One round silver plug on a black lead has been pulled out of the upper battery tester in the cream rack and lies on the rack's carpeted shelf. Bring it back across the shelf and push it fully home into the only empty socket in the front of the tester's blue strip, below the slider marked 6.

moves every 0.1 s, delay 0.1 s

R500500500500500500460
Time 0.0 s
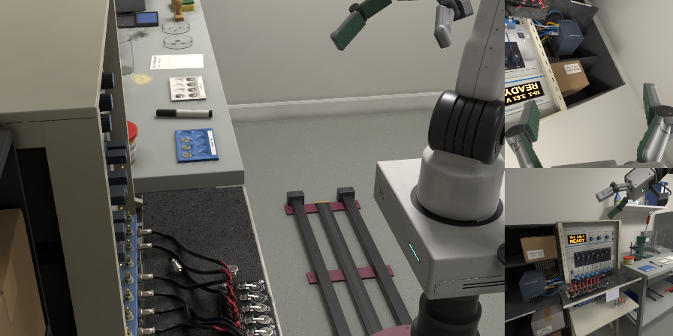C531 R539578457456551426574474438126e631564612

R495507504502503496460
R487517510506506489460
R475531517510512481460
R464544524512518474460
R458553528513524472460
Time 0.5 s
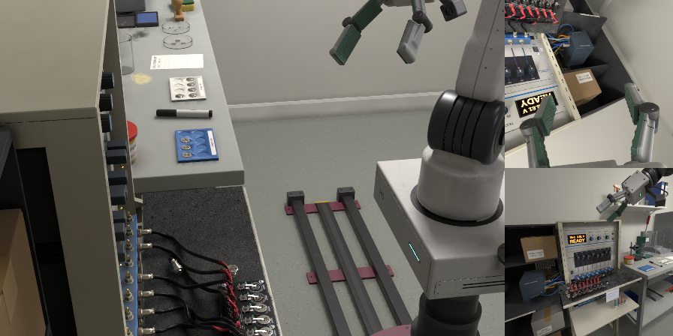C531 R532586462458564436561468428078e631561606

R454556531512527472460
R453557531510529474460
R453557532508530476500
R453558531505530478500
R453558530503531481500
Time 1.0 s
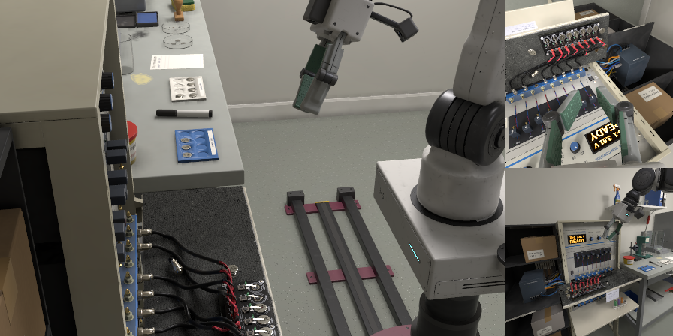C531 R511612476467586462509463407024e626555588

R453558529501531483500
R453558528500531484500
R453558527498531485500
R453559526496532486500
R453559525494532487500
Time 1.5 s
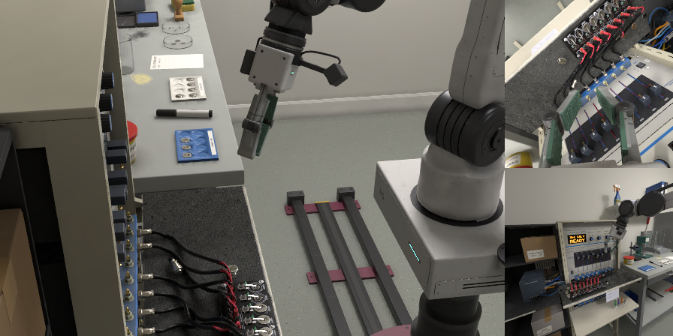C531 R491637487473592473460464416024e613552574

R453559523493532487500
R453560520493531487500
R454561516492531487500
R460555511493527488500
R470544505494521491500
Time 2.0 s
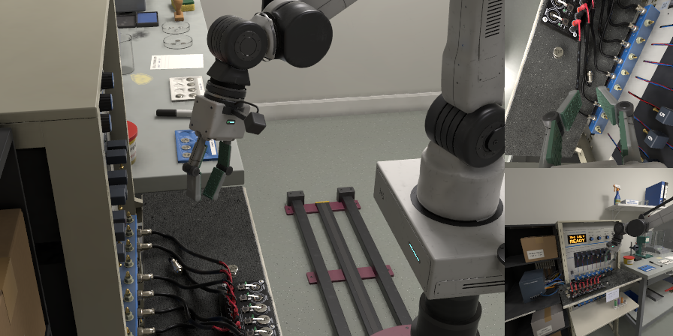C531 R474659493478594473425466443024e591553562

R481528501496514494500
R491515500
hold
hold
hold
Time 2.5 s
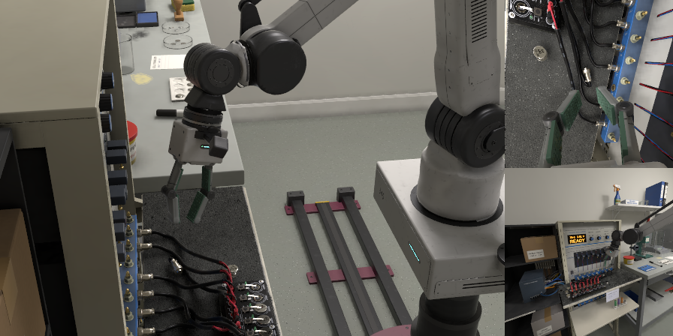C531 R469667493480594472417469453024e584554559

R499501499501500499500
R495510496504500497500
R491521493508499494500
R489531492511499492500
R489535492511499491500
R492536493508500493500
